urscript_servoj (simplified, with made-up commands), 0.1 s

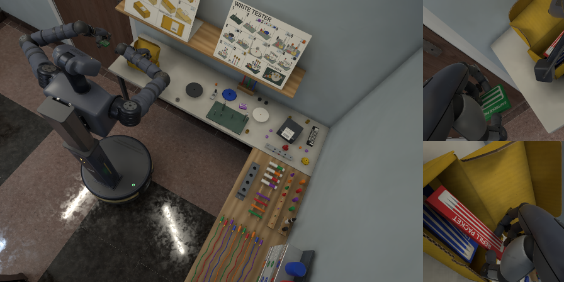R joints 72 4 -84 84 26 -109 60, 573 -19 865, 0 -52 -85, 100 -2 2, 13, tips 17 27 107, 17 66 107, 6 44 66, -10 42 58, -21 41 52. L joints 65 62 -55 124 60 -82 47, 502 234 963, 0 0 -100, -99 17 0, 22, tips 16 -22 107, 17 -72 107, 6 -45 63, -10 -42 56, -22 -42 51. Torso joints 629. Base. Camera -444 -734 2324, 42 7 -90, 40 -91 12
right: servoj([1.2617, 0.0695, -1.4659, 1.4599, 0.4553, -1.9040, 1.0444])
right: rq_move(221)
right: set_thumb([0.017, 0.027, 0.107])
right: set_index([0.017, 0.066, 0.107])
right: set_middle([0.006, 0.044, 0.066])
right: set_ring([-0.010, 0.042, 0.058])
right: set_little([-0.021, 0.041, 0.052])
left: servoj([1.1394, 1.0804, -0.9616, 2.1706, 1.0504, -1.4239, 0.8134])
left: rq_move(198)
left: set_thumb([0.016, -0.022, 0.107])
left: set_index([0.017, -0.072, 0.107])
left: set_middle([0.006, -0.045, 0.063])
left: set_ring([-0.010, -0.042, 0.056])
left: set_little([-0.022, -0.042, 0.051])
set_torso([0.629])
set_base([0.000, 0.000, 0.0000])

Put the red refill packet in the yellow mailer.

right: servoj([1.2382, 0.0643, -1.4823, 1.4396, 0.4343, -1.8843, 1.0519])
right: rq_move(255)
right: set_thumb([0.017, 0.029, 0.106])
right: set_index([0.018, 0.062, 0.105])
left: servoj([1.1399, 1.0795, -0.9618, 2.1707, 1.0501, -1.4245, 0.8139])
left: rq_move(238)
left: set_thumb([0.016, -0.029, 0.105])
left: set_index([0.018, -0.065, 0.104])
left: set_ring([-0.010, -0.043, 0.056])
